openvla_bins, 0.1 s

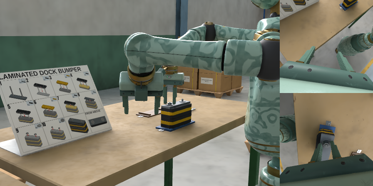R 127 34 1447, 0 98 18, -96 -5 28, 27. L 4 45 955, 0 71 70, 100 1 -1, 72. Base. Camera 403, 0 -98 -17

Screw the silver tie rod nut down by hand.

128 128 128 128 126 128 0 128 128 128 128 128 128 168 128 128 128
